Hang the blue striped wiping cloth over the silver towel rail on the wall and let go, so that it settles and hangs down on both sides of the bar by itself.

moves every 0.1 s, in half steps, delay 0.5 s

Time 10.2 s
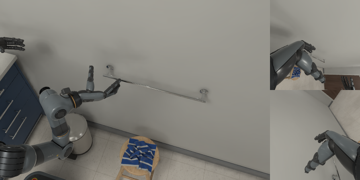C556 R471688393532490594587541475096t517487622i529606624m506607625r482607621e416771349 L354713451592493462462457418096t517513622i529394624m506393625r482393621e271769389

hold
R501502503498500499500
R504508512491498495500
R510522530479496488500e501506487
R515540549464494478500e499512478
R520562568450490470500e503516469
R524588580438486463500e504518458
R527616587428482456500e503520448
R530646586417478452500e503520441
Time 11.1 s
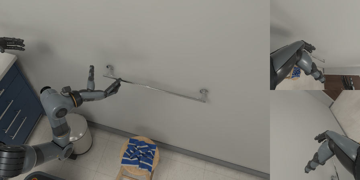C556 R472689395531493595589538474096t517487622i529606624m506607625r482607621e416771348 L354713451592493462462457418096t517513622i529394624m506393625r482393621e271769389

R529678576410472448500e502520436
R528708557406466447500e500520430
R527730533404460451500e500516427
R524740507404456451500e500512427
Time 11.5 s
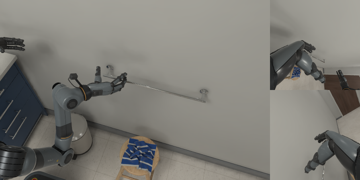C556 R477706410525526593596504473096t517487622i529606623m506607625r482607621e417774341 L354713451592493462462457418096t517513622i529394624m506393625r482393621e271770389

R518742478407454453500e497508428
R513734452413452459500e498506431
R509716431419452465500e497502435
R505694419429454471500e497498444
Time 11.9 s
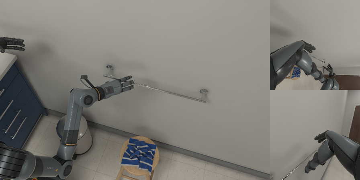C556 R483748424527572563591459508096t517487622i529606623m506607625r482607621e417778328 L354713451592493462462457418096t517513622i529394624m506393625r482393621e271770389

R503662418439460477500e497496451
R501626426452466483500e498496461
R499588441465472488500e499498471
R500552462479482492500
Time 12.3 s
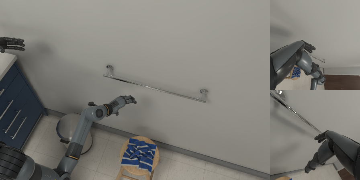C556 R487800417541590517563459566096t517487622i529606623m506607625r482607621e417780313 L354713451592493462462457418096t517513622i529394624m506393625r482393621e271770389

R499522483490492497500
R499506495
hold
hold
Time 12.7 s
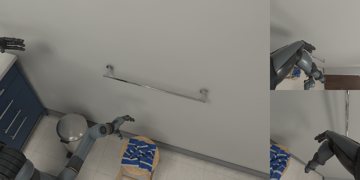C556 R488832400554584493535486593096t517487622i529606623m506607625r482607621e416780303 L354713451592493462462457418096t517513622i529394624m506393625r482393621e271769389

R500500500500500500500
hold
R500502500
R500506500e499508502 L500498500e500504504
R500510500e499514502 Le500506507
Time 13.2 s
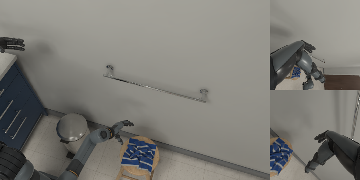C556 R488837397557582490529491595096t517487622i529606623m506607625r482607621e416780300 L354713451592493462462457418096t517513622i529394624m506393625r482393621e271770389

R500512500e500516500 Le501508510
R500516500e500518500 Le501510510
R500520500e500520500 Le502512513
R500524500e500524500 Le503512514
R500526500e500526500 Le502514515
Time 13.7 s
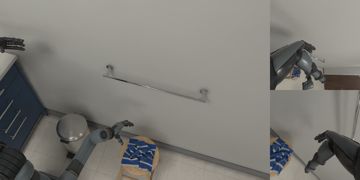C556 R488838397557582490529491595096t517487622i529606623m506607625r482607621e416780300 L354713451592493462462457418096t517513622i529394624m506393625r482393621e271770390

R500530500e500530500 Le503516518
R500532500e500532500 Le504516521
R500534500e500536500 L499498497e504518521
R500536500e500538500 Le504518521
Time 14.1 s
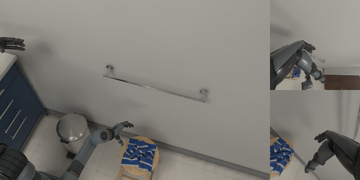C556 R488842397557582490529491595096t517487622i529606623m506607625r482607621e415784300 L354713451592493462462457418096t517513622i529394624m506393625r482393621e271772392

R500538500e500540500 Le504518524
R500540500e500540500 Le504516524
R500542500e500540500 Le504516524
R500542500e500540500 Le504516524
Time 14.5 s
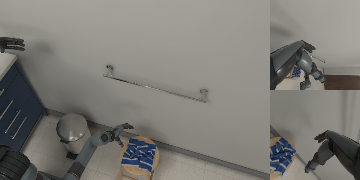C556 R488849397557582490529491595096t517487622i529606623m506607625r482607621e415790300 L354713451592493462462457418096t517513622i529394624m506393625r482393621e272775396

R500544500e499542502 Le505516522
R500544500e499542502 Le505514522
R500546500e499542502 Le505514522
R500546500e499542502 Le505514522
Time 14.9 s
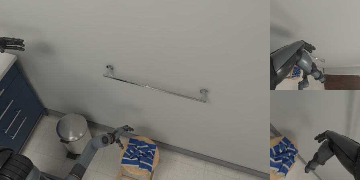C556 R488856397557582490529491595096t517487622i529606623m506607625r482607621e415799300 L354713451592493462462457418096t517513622i529394624m506393625r482393621e273779401

R500544500e500542500 Le506512520
R500540500e500542500 Le505512519
R500542500e500542500 Le505512519
R500542500e500542500 Le506510518
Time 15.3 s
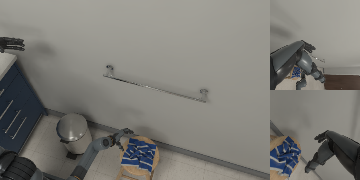C556 R488866397557582490529491595096t517487622i529606623m506607625r482607621e415808300 L354713451592493462462457418096t517513622i529394624m506393625r482393621e274782405

R500542500e500542500 Le506510518
R500540500e500542500 Le507510516
R500540500e500542500 Le507510516
R500538500e501540498 Le505510515
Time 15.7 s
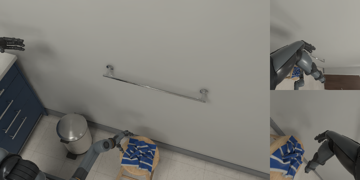C556 R488877397557582490529491595096t517487622i529606623m506607625r482607621e415817301 L354713451592493462462457418096t517513622i529394624m506393625r482393621e275785410

R498536499e502540497 L499500497e506508513
R498534499e502540497 Le506508513
R500532500e502540497 Le506508513
R500528500e501534498 Le505506510
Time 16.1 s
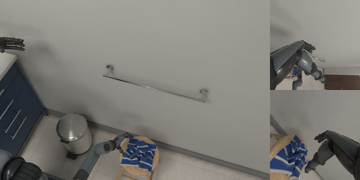C556 R488886397557582490529491595096t517487622i529606623m506607625r482607621e415826301 L354713451592493462462457418096t517513622i529394624m506393625r482393621e277787414

R500524500e500526500 Le505504508
R500522500e500522500 Le504504505
R500520500e500520500 Le502504504
R500518500e500516500
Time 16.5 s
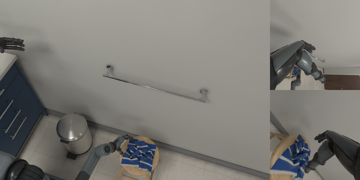C556 R488894397557582490529491595096t517487622i529606623m506607625r482607621e415835300 L354713451592493462462457418096t517513622i529394624m506393625r482393621e278789417

R500514500e500512500 L500502500
R500510500e500508500
Re500506500
R500502500
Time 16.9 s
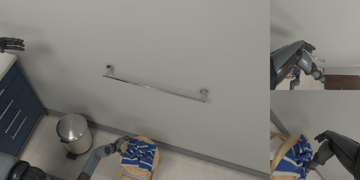C556 R488899397557582490529491595096t517487622i529606623m506607625r482607621e416841300 L354713451592493462462457418096t517513622i529394624m506393625r482393621e279790419

hold
hold
R502504501
R508514510500504500500t500506502i499494501m500494500r501494500
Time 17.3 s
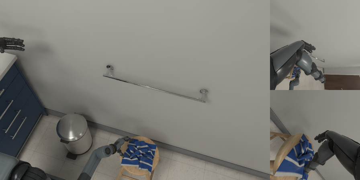C556 R488901397557582490529491595096t517487622i529606623m506607625r482607621e416844300 L354713451592493462462457418096t517513622i529394624m506393625r482393621e280790419

R516526519500510500500t500511502i499489501m500488500r501488500
R522542532501514498500t500512501i499489501m500488500r501488500
R527554537501516498500t500511500i499488500m500488500r501489500
R523550531500514500500t500510500i499488500m500488500r501488500
R515542521500510500500i500495500m500494500r501494500
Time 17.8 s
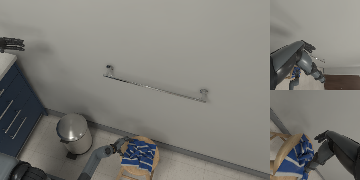C556 R488902397557582490529491595096t517487622i529606623m506607625r482607621e416845300 L354713451592493462463457418096t517513622i529394623m506393625r482393621e280790419

R507538511t500510500i500497500m500497500r501494500
R504536505t500500499i500498500m500498500r500498500
R504530500501500498500t500502500i500497500m500496500r500497500
R503526499t500510500i500494500m500495500
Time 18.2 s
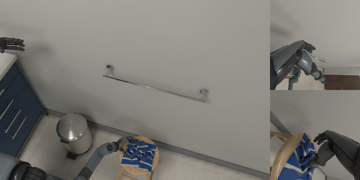C556 R492911403556582485538491592075t517501624i528592625m506593625r483593621e415846314 L354713451592493462463457418096t517513622i529394623m506393625r482393621e280790419

R502514501t500502500i500499500m500498500
Rt500507499i500495499m500497499
Rt500496500i500502500m500501500
Ri500502500m500501500
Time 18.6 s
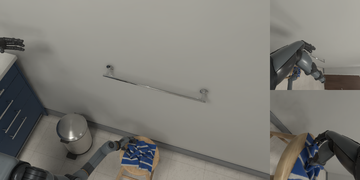C556 R494919406555582482542492591059t517510624i527585625m506586625r484584621e415845324 L354713451592493462463457418096t517513622i529394623m506393625r482393621e280790419

Rt500502500i500497500m500498500r500497500
Rm500495500r500495500
Ri500495500r500495500
Rt500504500i500495500m500495500r500495500
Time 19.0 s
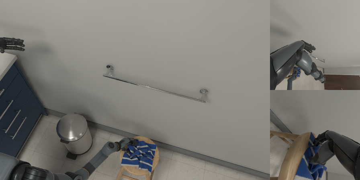C556 R494923406555581482542491591050t517515624i527580625m506581624r484583621e416844326 L354713451592493462463457418096t517513622i529394624m506393625r482393621e280790419

Rt500504500i500495500m500495500r500495500
Ri500495500m500495500r500495500
Rt500503500i500496500m500495500r500495500
Rt500504500i500496500m500495500r500495500
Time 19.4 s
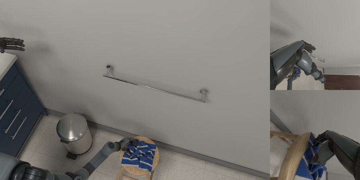C556 R494923406555581482542491591047t517516624i526578625m506580624r484580621e416844326 L354713451592493462463457418096t517513622i529394624m506393625r482393621e280790419

Ri500496500m500495500r500495500
Rt500504500i500496500m500495500r500494500
Rt500504500i500496500m500495500r500494500
Rt500504500i500496500m500495500r501494500
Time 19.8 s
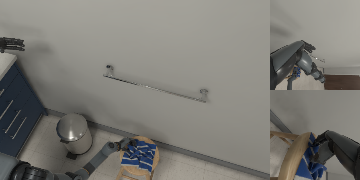C556 R494923406555581482542491591036t517520623i526572625m506573624r485574621e416844326 L354713451592493462463457418096t517513622i529394624m506393625r482393621e280791419

Rt500504500i500495500m500495500r501494500
Rt500504500i500495500m500495500r501494500
Rt499505500i500495500m500495500r501494500
Rt499505500i500495500m500495500r501494500
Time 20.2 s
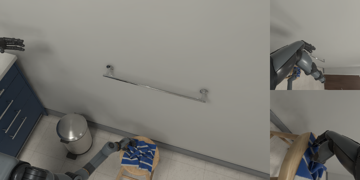C556 R494923406555581482542491591027t517524624i525567625m506567624r486567621e416844326 L354713451592493462463457418096t517513622i529394623m506393625r482393621e280791419

Rt500505500i500495500m500495500r501494500
Rt500505500i500495500m500495500r501494499
Rt500505500i499495500m500495500r501494499
Rt500505500i499494500m500495500
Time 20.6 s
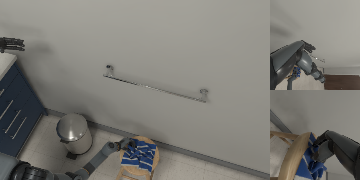C556 R494923406555581482542491591016t517529624i525561625m506561625r486559621e416844326 L354713451592493462463457418096t517513622i529394624m506393625r482393621e280791419

Rt500505500i499494499m500495500
Rt500506500m500496500
Rt500505499i500497499m500499499
Rt502517494i499490496m500494497
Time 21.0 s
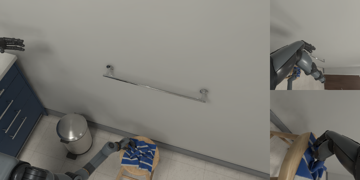C556 R494923406555581482542491591004t517535624i524555625m506554625r487552621e416844326 L354713451592493462463457418096t517513622i529394624m506393625r482393621e280791419

Rt504530486i498481492m500489494
Rt506539480i498476489m500486493
Ri498476488
hold
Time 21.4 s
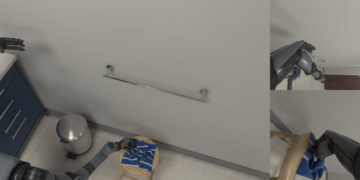C556 R494923406555581482542491591000t516536625i524552625m506550626r487548621e416844326 L354713451592493462463457418096t517513622i529394623m506393625r482393621e280791419

hold
hold
hold
hold
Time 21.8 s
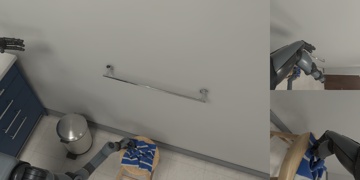C556 R494923406555581482541491591000t516538624i524550625m506550626r487548621e416844326 L354713451592493462463457418096t517513622i529394624m506393625r482393621e280791419

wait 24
R500482500
R500462500
R497440501
R496422502
R496414502499500502500
R499410502
R500406504503500502500
R499404506510498503500
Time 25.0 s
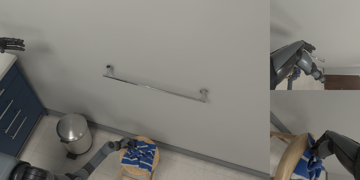C556 R494919406555581483541491591000t516538624i524551625m506550626r487548621e415845324 L354713451592493462463457418096t517513622i529394624m506393625r482393621e280791419

R501398510517498506500e518494471
R503392511525496508500e520490470
R504390512530496509500e518490474
R505388515531496510500
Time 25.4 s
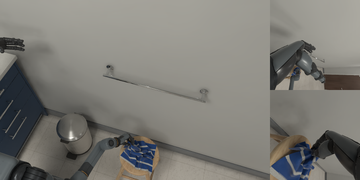C556 R494901406555582483541491591000t516538624i524551625m506550626r487548621e415846317 L354713451592493462462457418096t517513622i529394623m506393625r482393621e280791419

R503390514531496510500
R503390514530494509500
R506390513529494510500
R506388513530496511500
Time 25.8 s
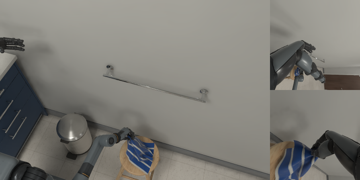C556 R495879408552585495540481590000t516538624i524551625m506550626r487548621e418845310 L354713451592493462462457418096t517513622i529394623m506393625r482393621e280790419

R504388512531496510500
R503390511531496510500
R504390509530496509500
R504390509530496509500
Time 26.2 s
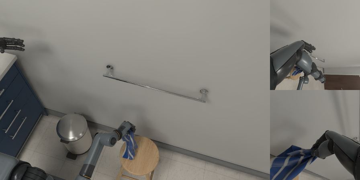C556 R495858411547587514539465585000t516538624i524551625m506550626r487548621e422843307 L354713451592493462462457418096t517513622i529394624m506393625r482393621e280791419

R503392507527496505500
R501390505523496500500
R501390505519498495500
R501390505519500493500
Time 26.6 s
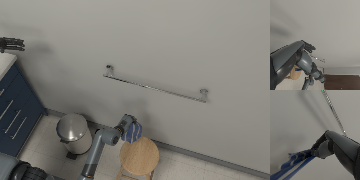C556 R497830415539584539539447575000t516538624i524551625m506550626r487548621e427840308 L354713451592493462462457418096t517513622i529394624m506393625r482393621e280791419

R500392504517500492500
R499390502516500489500
R499390502516500489500
R500392500517500492500
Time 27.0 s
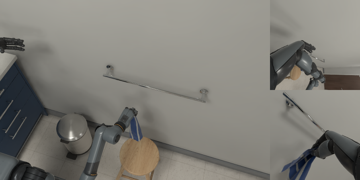C556 R497806416535575556539434564000t516538624i524551625m506550626r487548621e432837312 L354713451592493462463457418096t517513622i529394624m506393625r482393621e280791419

R500402500514500492500
R498416499511500493500
R498440499510500495500
R498464499
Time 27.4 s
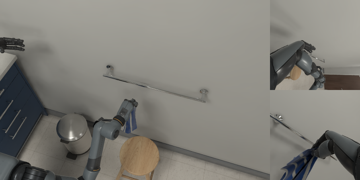C556 R497785417539567564535426557000t516538624i524550625m506550626r487548621e438832318 L354713451592493462463457418096t517513622i529394624m506393625r482393621e280791419

R500484500504500498500
hold
hold
hold
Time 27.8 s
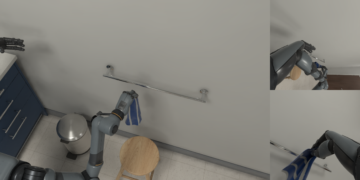C556 R497760418543556571529417548000t516538624i524550625m506550626r487548621e444825324 L354713451592493462463457418096t517513622i529394624m506393625r482393621e280791419

hold
hold
hold
hold
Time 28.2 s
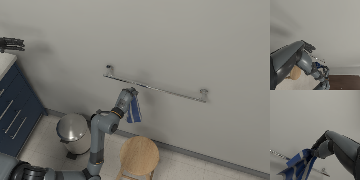C556 R497755417544553573528415545000t516538624i524550625m506550626r487548621e445823326 L354713451592493462463457418096t517513622i529394624m506393625r482393621e280791419

hold
hold
hold
hold
